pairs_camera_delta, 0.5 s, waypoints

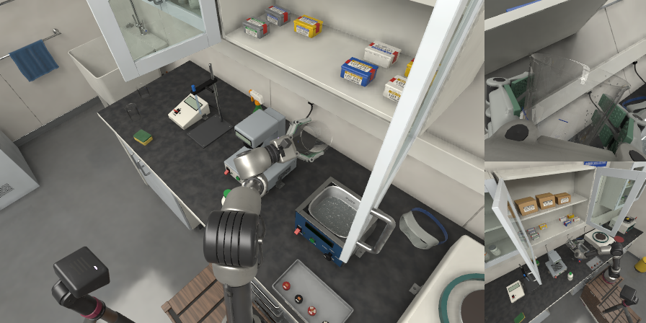R 242 -85 1037, 91 -38 19, 37 93 8, 106. Camera 1219, -10 -63 -77

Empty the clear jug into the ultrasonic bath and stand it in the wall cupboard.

position x=-46 y=-57 z=-46 rotation rx=-20.0 ry=+5.3 rz=-7.1 grip=-12
